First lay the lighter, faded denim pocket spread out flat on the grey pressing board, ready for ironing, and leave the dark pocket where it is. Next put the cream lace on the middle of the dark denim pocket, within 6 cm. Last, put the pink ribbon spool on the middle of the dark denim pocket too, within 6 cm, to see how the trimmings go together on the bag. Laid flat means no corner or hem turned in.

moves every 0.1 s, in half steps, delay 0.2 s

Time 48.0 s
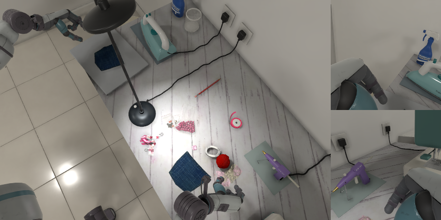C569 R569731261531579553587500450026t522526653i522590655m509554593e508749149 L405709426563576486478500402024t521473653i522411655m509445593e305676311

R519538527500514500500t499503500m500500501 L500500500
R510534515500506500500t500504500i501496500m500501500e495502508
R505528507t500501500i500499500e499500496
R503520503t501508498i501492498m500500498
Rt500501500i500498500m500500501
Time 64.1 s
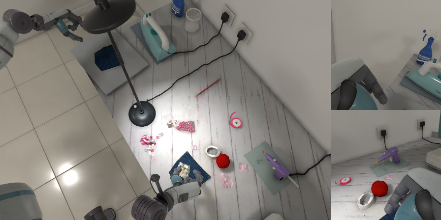C569 R526726272510579561599500483026t521526653i522590655m509555593e501752151 L405709427563576486478500403024t521473653i522411655m509445593e305676311

Re570460487
R501500502498498501500e567458490
Re566456493
Re551464494
R501500497
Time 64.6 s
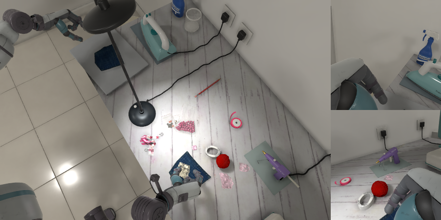C569 R526726272511579561599500483026t521526653i522590655m509555593e518742148 L405709427563576486478500403024t521473653i522411655m509445593e305676311

hold
hold
hold
hold
Rt500498500i500503500
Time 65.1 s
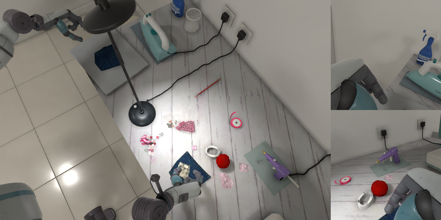C569 R526726272510579561599500484026t521526653i522590655m509555593e524738147 L405709427563576486478500403024t521473653i522411655m509445593e305676311

Rt500489502i499513502
Rt500475502i499527501
Rt501470500i500529499
Rt501473497i501525496
Rt500483497
hold
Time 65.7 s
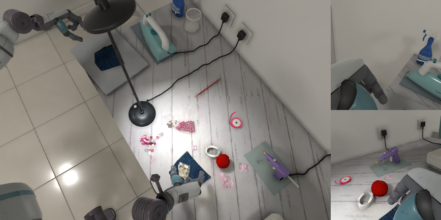C569 R526726272510579561599500484068t522499655i521620655m509555593e524738147 L405709427563576486478500403024t521473653i522411655m509445593e305676311

hold
R501500504t500502501
R507496514t500509501i500497501
R519492527502498499500t500512501i500493502e513492519
R533488549503494497500t500513501i500490502e522484530
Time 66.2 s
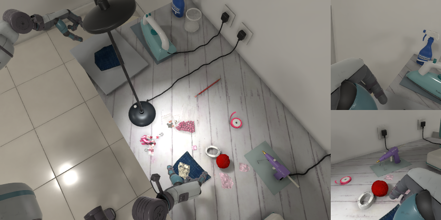C569 R527726273510579561599500484084t521488652i522629653m509555593e524738148 L405709426563576486478500403024t521473653i522411655m509445593e305676311

R548486567501494497500t500511500i500489501e524480542
R558486575501494497500t500511500i500490500e524476547
R562490575501492497500t500510499i500490499e524476540
R566500574503492497500t500507499i499490500e521478535
R571508570502494499500t500506496i500490496e520480531
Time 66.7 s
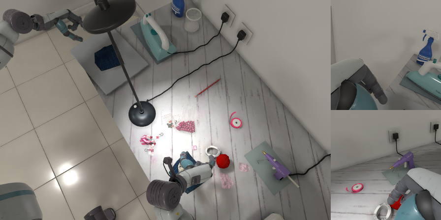C569 R538723289508578562599498489057t522507653i522614655m509555593e529734157 L405709427563576486478500403024t521473653i522411655m509445593e305676311

R573514565502494499500t500505494i500494498e517480530
R575516564502494499500i500495494e517480528
R576522561500494500500t500503503i500496501m500500499e515480529
R579522558500496500500t500498502i500499496m499500500e514478531
R580526554500496500500t499500499i500500498e514478531
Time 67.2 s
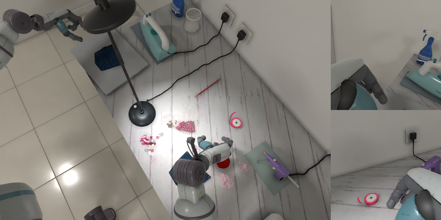C569 R557726308505578563600498495041t522516647i522600650m509555593e535728167 L405709427563576486478500402024t521473653i522411655m509445593e305676311

R581526551501494502500e514476531
R581528547501494502500e513476529
R579526539500496500500t501500499e512476527
R563524526500498500500t501499499
R543516514500498500500
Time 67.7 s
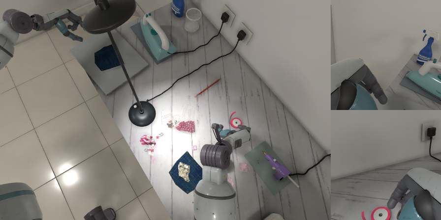C569 R579733322500579562600500500040t521516647i522600648m508555593e539721176 L405709427563576486478500402024t521473653i522411655m509445593e305676311

R521508505
hold
hold
Rt500502497i500499497
Rt500503500i500498500
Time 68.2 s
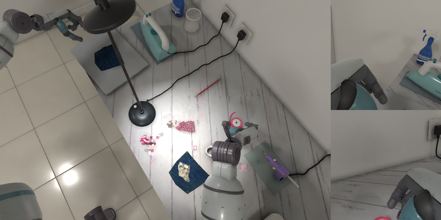C569 R586736325499579562600500502041t522516646i522600648m508555593e540718179 L405709427563576486478500403024t521473653i522411655m509445593e305676311

Rt500507499i501494499m501500497
R500500500t500501499i500499500m501500500
Rt501503499i501496499m500500499
Rt501506499i501494499m500500496
Rt501508499i501492498
Rt500506499m500500496
Rt499493498i499507498m500500504
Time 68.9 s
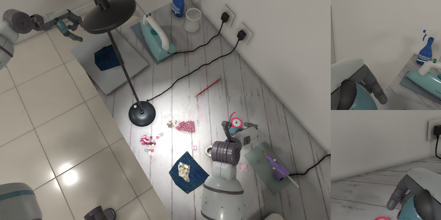C569 R586736325499579562600500501032t523522644i523594646m508555591e540718179 L405709427563576486478500403024t521473653i522411655m509445593e305676311

R501502502t499490500i499510500m500500505
R503510507i499508500
R506520515t500496502i499504502
R507530525
R508536527
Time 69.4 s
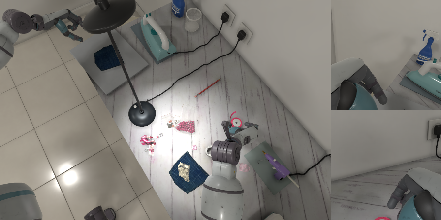C569 R587737325499579562600500501037t522519643i522598645m509555592e540718180 L405709426563576486478500403024t521473653i522411655m509445593e305676311

R507534519e495502515
R503528507
R503520501
R500514500
R500516500t499499500
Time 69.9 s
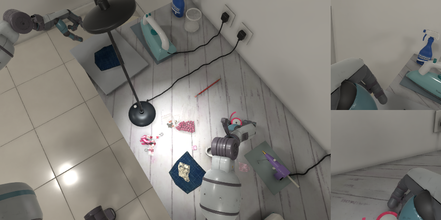C569 R588745330499579562600500501039t523517645i522599646m509555593e538719184 L405710427563576486478500403024t521473653i522411655m509445593e305676311

hold
Rt498499500
hold
Rt498501497i500498497
Rt500505491i501495491
Rt500509490i502491490
Rt500511493i502491493
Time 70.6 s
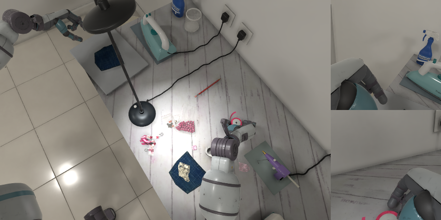C569 R588745330499578562600499502039t524517644i522599645m509555593e537719184 L405709426563576486478500403024t521473653i522411655m509445593e305676311

Rt501510497i502490497
Rt500499502i500500501
Rt500501498i500497498m500500497
Rt500503497i500496497m500499496
Rt500503497i500497498
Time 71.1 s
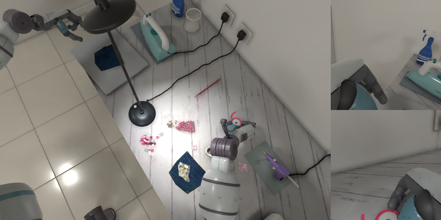C569 R588747330499579562600500501026t524526635i525590637m509555593e537720185 L405709426563576486478500403024t521473653i522411655m509445593e305676311

Rt501505498i501495498m500500496
Rt500506499i501494499m500500496
Ri501493498m500500496
Rm500500496
hold
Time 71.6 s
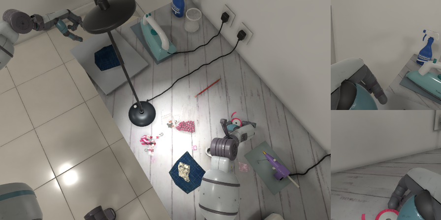C569 R588747330499579562600500501026t525526634i525591635m509554586e537720184 L405709426563576486478500403024t521473653i522411655m509445593e305676311

R500496500t500506498m500500496
R500490500
R497476499m500501497
R493464494
R478456481e510494481
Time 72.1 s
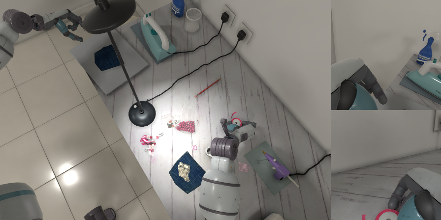C569 R588746330499579562600500501026t524526634i525590635m509554581e537720185 L405709427563576486478500403024t521473653i522411655m509445593e305676311

R459454464e510502464
R443454451499500498500e504512454
R433458440499500498500e500518449
R428464437e498520448
R427470435499500498500e496520448
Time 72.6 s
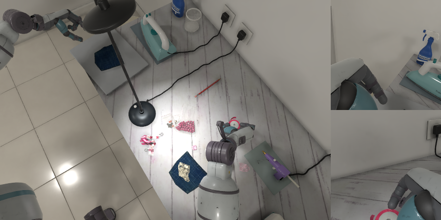C569 R580735323500579562600499501027t524526634i525590635m509555579e539720178 L405709427563576486478500403024t521473653i522411655m509445593e305676311

R424474434e494518449
R424478432e492516450
R425488430498500501500e489518448
R429496428e487520447
R432508427e482522440
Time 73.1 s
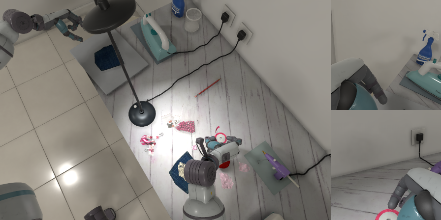C569 R561726305502578562600497500027t524526634i525590635m509555579e538725163 L405709427563576486478500403024t521473653i522411655m509445593e305676311

R436520426e480522435
R442536425e477522425
R451550426500498504500e472520419
R461560436500498506500e472518419
R471564445e473514427
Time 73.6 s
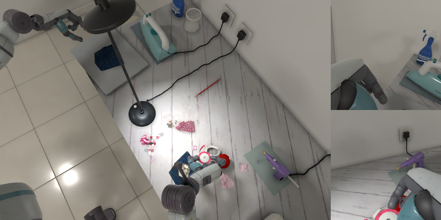C569 R543729285503579562600496500027t524526634i525590635m509555579e533731146 L405709427563576486478500403024t521473653i522411655m509445593e305676311

R481558466500498504500e477510449
R493546486e483506472
R499532496e491504486
R500518500
R500508500
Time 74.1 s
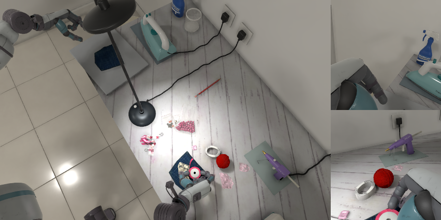C569 R536744273499578562600500502027t524526634i525590635m509555579e526735130 L405709426563576486478500403024t521473653i522411655m509445593e305676311

hold
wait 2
Rt500507498i501492498
Rt501510497i502490497
hold
Rt500507498i501493498m500500503
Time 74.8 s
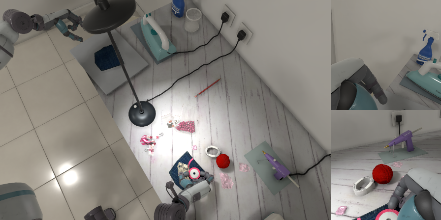C569 R536747273499579562600500502027t524526634i525590635m509555579e525735129 L405709427563576486478500403024t521473653i522411655m509445593e305676311

Rt500502500i500498500m500499508
Rt500498501i499502501m500499511
Rt500497501i499503501m500499510
Rm500500506
Rt499498500i499502500
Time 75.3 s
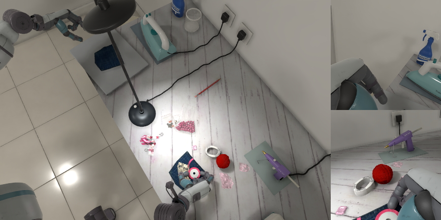C569 R536747273499579562600500502027t524525634i525591636m509554589e525735129 L405709427563576486478500403024t521473653i522411655m509445593e305676311

R500498500t498497504i499504505
R499496498t499498503i499502503
R501496497t496495509i499503507
R500496496t499499502i500500501
R500490496t497498505i499503506
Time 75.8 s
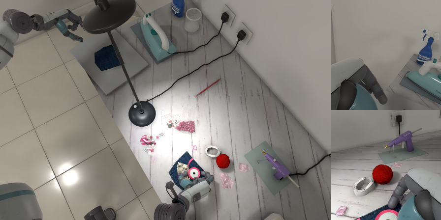C569 R536746273499579562600500502034t523521638i523596640m509554593e525735129 L405709427563576486478500403024t521473653i522411655m509445593e305676311

R499486498t498499503
R500470496t500499502
R499454492t502499501e517488506
R501434485t501498501e524480508
R501422478e527478505
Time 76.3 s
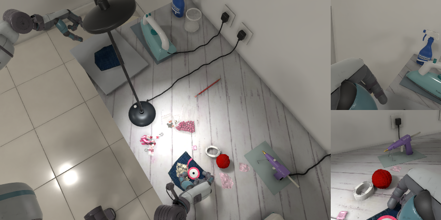C569 R536741271499579562600500502038t521518644i522599647m509554593e526734129 L405709427563576486478500403024t521473653i522411655m509445593e305676311

R501414470e529474502
R501414463e530472500
R501418463e530472500
R500432470e525476504
R500460483e515484505
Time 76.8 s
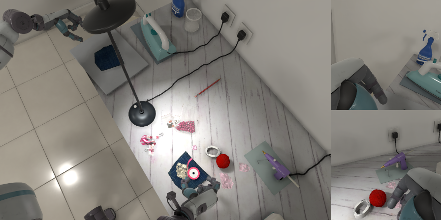C569 R536719264499578562600500502040t522516645i522599647m509554593e533728129 L405709427563576486478500403024t521473653i522411655m509445593e305676311

R500486496e505494502
Re501498502
hold
hold
hold
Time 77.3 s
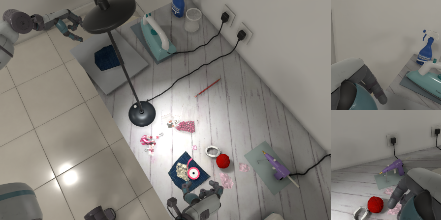C569 R536711261499579562600500502040t522516645i522599647m509554593e537725130 L405709427563576486478500403024t521473653i522411655m509445593e305676311

hold
hold
hold
hold
hold
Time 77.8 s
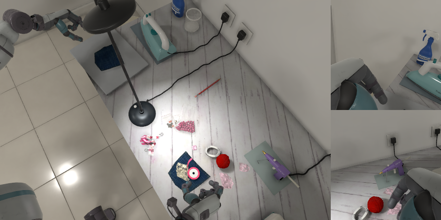C569 R536712261499579562600500502040t522516645i522599647m509554593e537725130 L405709427563576486478500403024t521473653i522411655m509445593e305676311

hold
hold
hold
hold
hold
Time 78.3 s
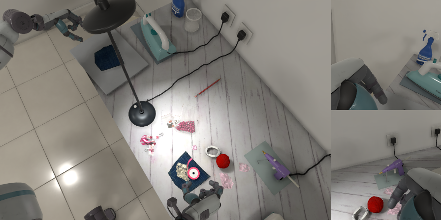C569 R536712261499579562600500502040t522516645i522599647m509554593e537725130 L405709427563576486478500403024t521473653i522411655m509445593e305676311

done
